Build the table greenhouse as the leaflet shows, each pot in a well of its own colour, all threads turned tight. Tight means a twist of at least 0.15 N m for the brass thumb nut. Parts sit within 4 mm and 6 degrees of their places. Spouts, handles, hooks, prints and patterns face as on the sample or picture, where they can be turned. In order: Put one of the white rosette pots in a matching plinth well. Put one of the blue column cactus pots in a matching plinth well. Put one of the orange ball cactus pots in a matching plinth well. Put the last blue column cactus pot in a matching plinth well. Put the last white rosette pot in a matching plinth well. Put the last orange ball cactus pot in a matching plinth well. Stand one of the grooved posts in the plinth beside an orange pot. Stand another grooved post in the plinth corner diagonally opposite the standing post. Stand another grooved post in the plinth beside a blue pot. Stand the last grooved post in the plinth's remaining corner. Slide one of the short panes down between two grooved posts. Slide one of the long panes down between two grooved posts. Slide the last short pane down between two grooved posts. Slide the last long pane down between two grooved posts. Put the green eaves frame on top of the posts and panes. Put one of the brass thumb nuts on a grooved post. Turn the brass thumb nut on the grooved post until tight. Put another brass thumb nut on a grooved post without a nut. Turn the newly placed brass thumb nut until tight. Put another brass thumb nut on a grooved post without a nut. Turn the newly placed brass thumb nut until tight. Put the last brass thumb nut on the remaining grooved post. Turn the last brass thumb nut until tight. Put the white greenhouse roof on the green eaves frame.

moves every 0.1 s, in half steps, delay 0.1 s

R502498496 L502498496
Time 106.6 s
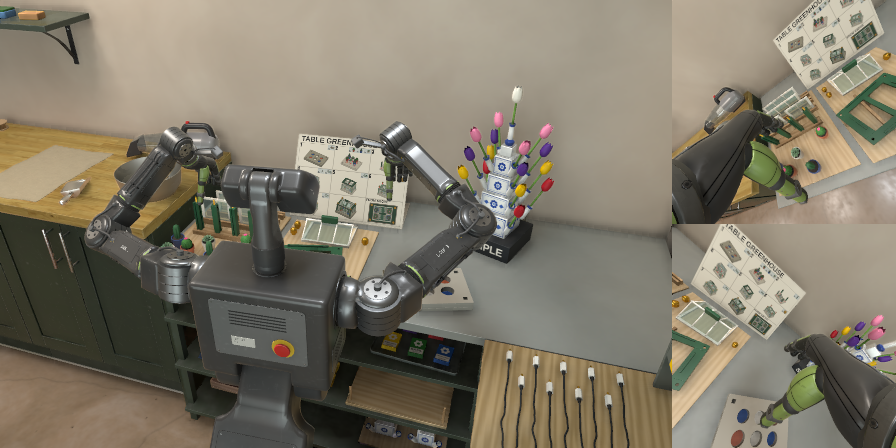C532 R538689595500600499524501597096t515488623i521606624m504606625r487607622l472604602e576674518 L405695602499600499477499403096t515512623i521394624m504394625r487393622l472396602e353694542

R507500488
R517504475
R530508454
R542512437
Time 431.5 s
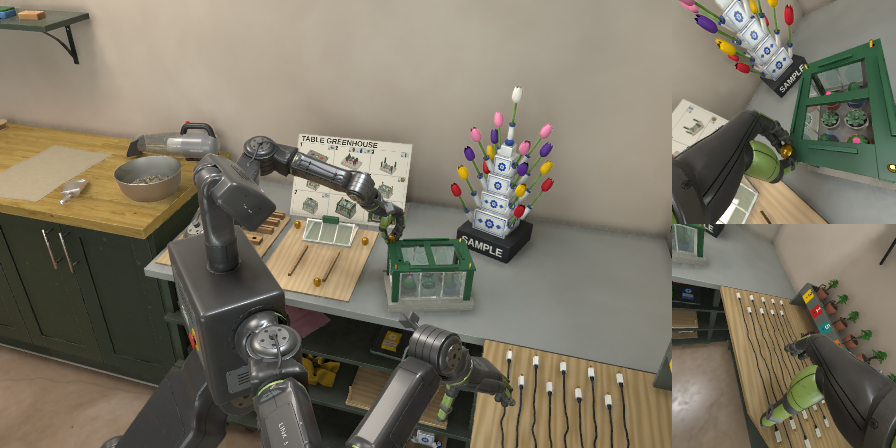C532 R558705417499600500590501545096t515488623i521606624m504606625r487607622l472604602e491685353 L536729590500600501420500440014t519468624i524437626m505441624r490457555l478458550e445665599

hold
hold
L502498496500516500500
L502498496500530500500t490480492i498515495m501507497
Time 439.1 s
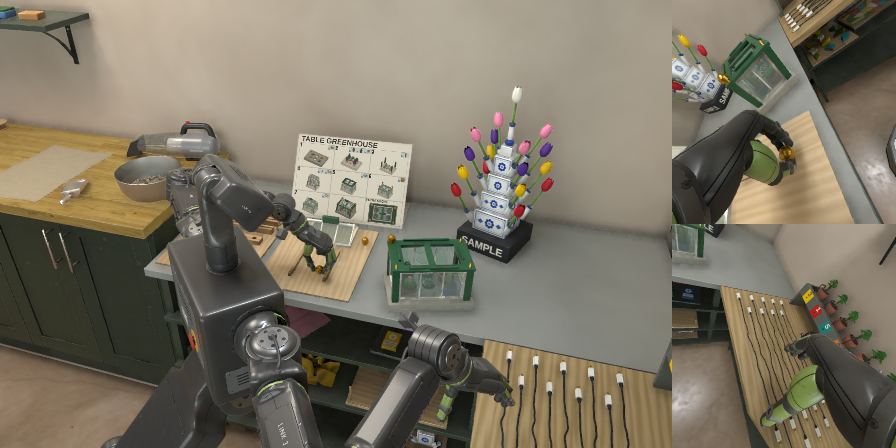C532 R557705417499600500590500544096t515488623i521606624m504606625r487607622l472604602e491685353 L485747582499600499400500508018t515471624i524439626m506438625r491460560l479460554e389688600

L546454500500466500500l500499498
L545464497500464500500
L543470496500464500500r499499499l500499499
L541472496501464498500
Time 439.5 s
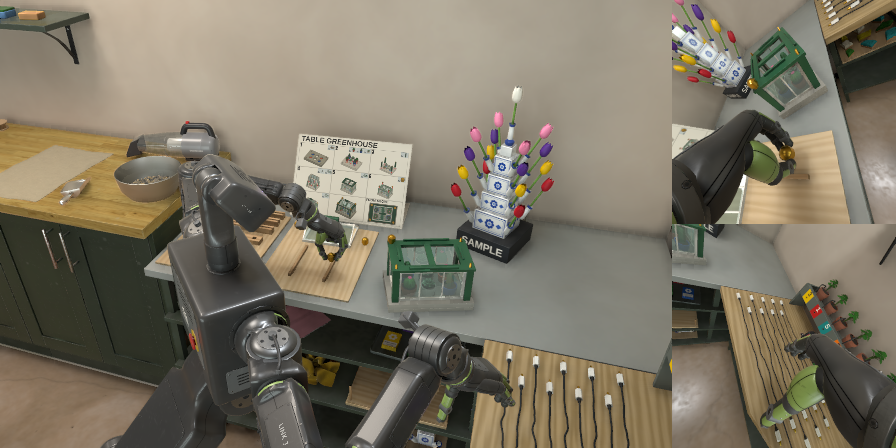C532 R558705417499600500590501545096t515488623i521606624m504606625r487607622l472604602e491685353 L495738582499600499402499482017t515470624i524439626m506438625r491459557l478459552e401683604

L541474496501464498500
L541478491500464500500i499506498r500499499
L541480489500462500500
L541480489500462500500
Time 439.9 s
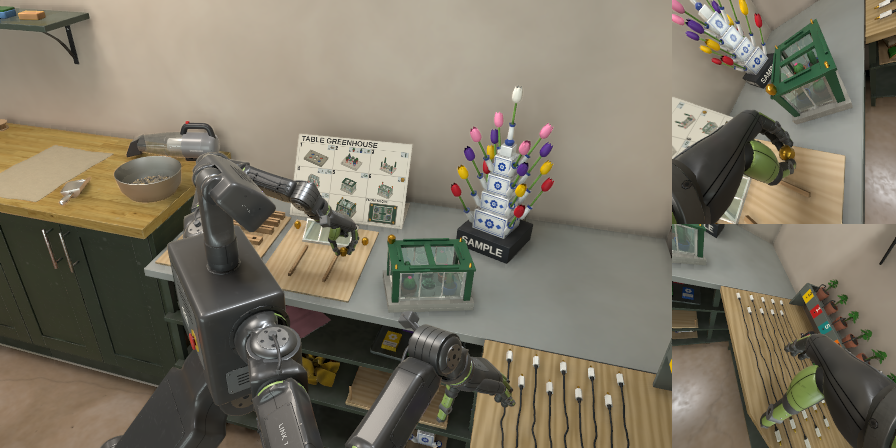C532 R558705417499600500590501544096t515488623i521606624m504606625r487607622l472604602e491685353 L504733581500600500410500457017t515471624i524439626m506438625r490458556l478458551e416677606

L538480488500464500500
L536480487500464500500
L535480484500464500500e575470486
L534482482500464500500e575470482
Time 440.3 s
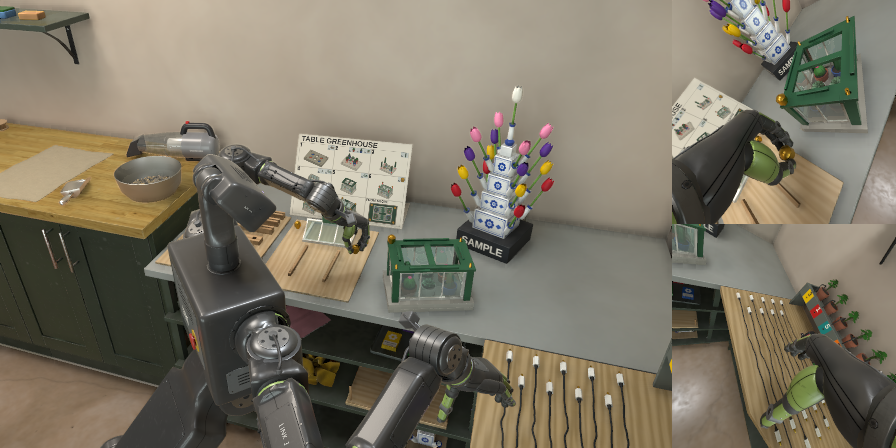C532 R558705417499600500590501544096t515488623i521606624m504606625r487607622l472604602e491685353 L512729578499600500425500434017t515471624i524439625m506438625r490458556l478458551e432672604

L534480482500464500500e575472477
L534480482500464500500
L535480480500466500500
L533482479498466499500
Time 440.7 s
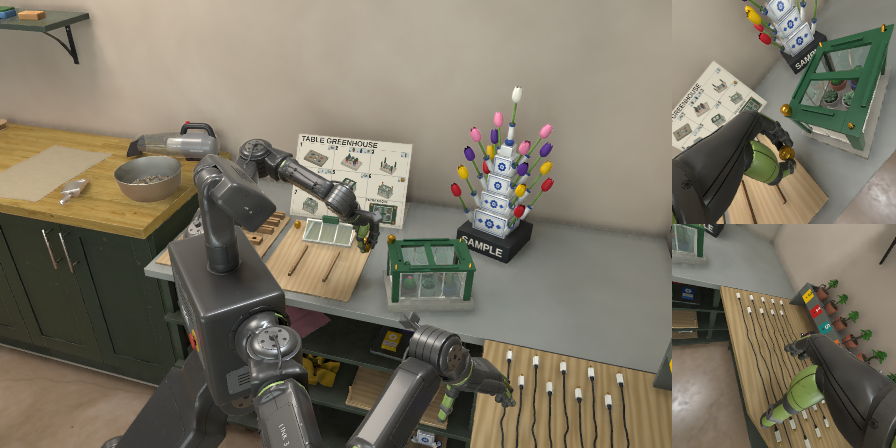C532 R558705417499600500590501545096t515488623i521606624m504606625r487607622l472604602e491685353 L519726575499600500443500418017t515471624i524439625m506438625r490458556l478458551e444667600

L531482478500464500500
L530480476500464500500
L528482475500466500500
L528484475500466500500e556480456
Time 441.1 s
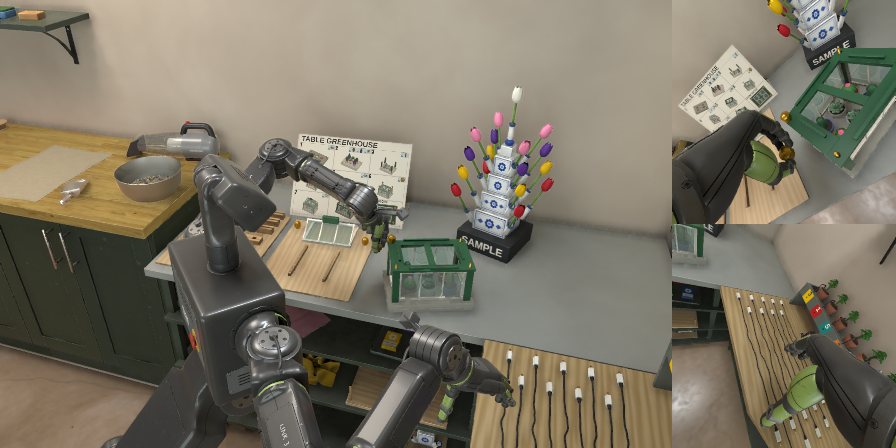C532 R558705417499600500590501544096t515488623i521606624m504606625r487607622l472604602e491685353 L528722569499600500470500405017t515471624i524439625m506438625r490458556l478458551e462664591

L529484473500464500500e552470448
L528484471500464500500e550468443
L528488471500464500500e549472441
L525494472501468498500e544476443
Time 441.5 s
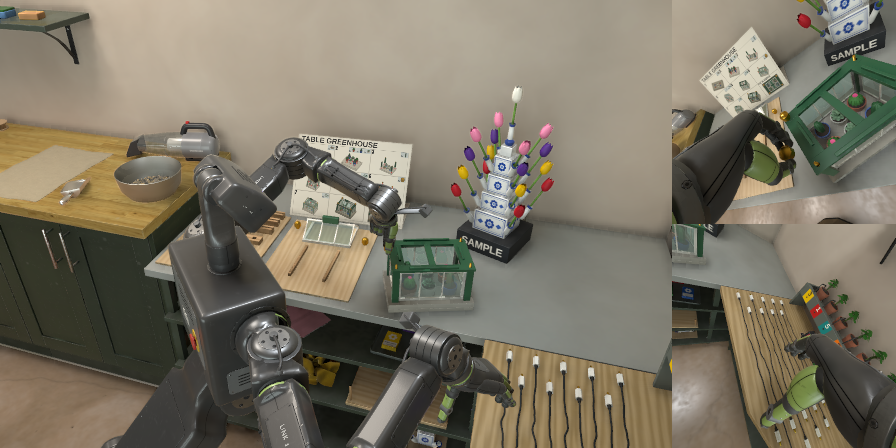C532 R558705417499600500590501544096t515488623i521606624m504606625r487607622l472604602e491685353 L534719563499600500497500400017t515471624i524439625m506438625r490458556l478458551e473658579

L519506476500474500500e535482449
L512508483498480499500e525490463
L505502493
hold
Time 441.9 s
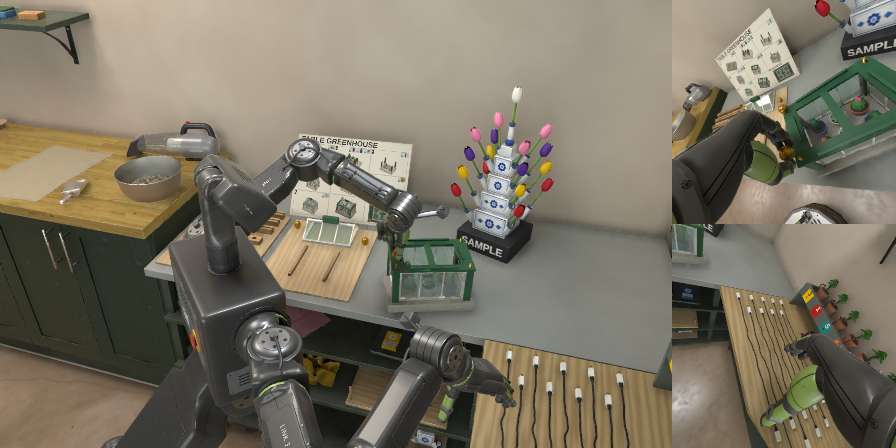C532 R558705417499600500590501544096t515488623i521606624m504606625r487607622l472604602e491685353 L539720558499600500515500401017t515471624i524439625m506438625r490458556l478458551e478655571

hold
hold
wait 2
L496498500
Lt502489497r500499500
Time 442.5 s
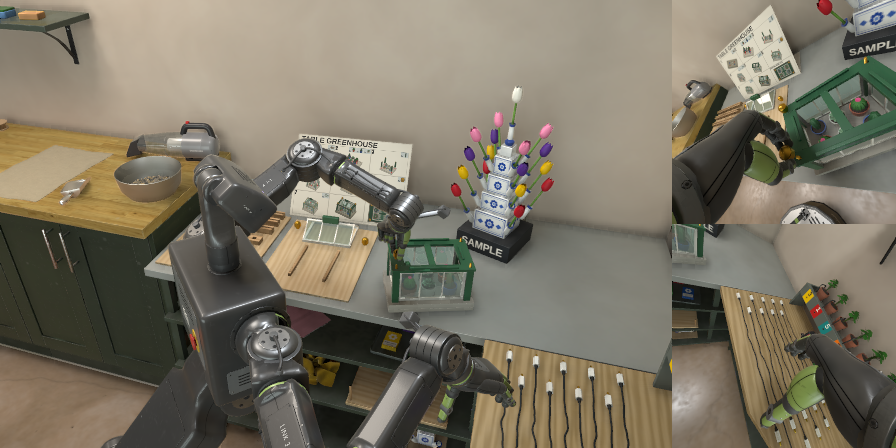C532 R558705417499600500590501545096t515488623i521606624m504606625r487607622l472604602e491685353 L539720558499600500515500401017t515471624i524439625m506438625r490458556l478458551e478655571

L495498502
hold
hold
L497512501
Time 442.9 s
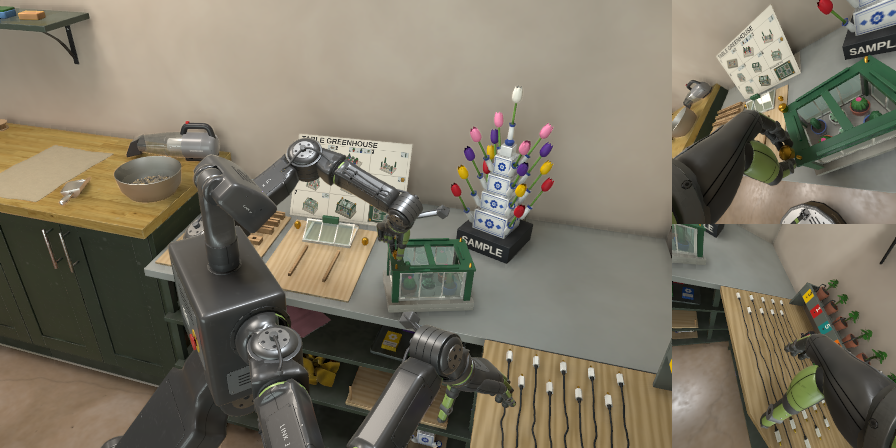C532 R558705417499600500590501545096t515488623i521606624m504606625r487607622l472604602e491685353 L538720558499600500515500401017t515470624i524439625m506438625r490457556l478458551e478655571

L497526501
L497532503
L497528503
L497516501
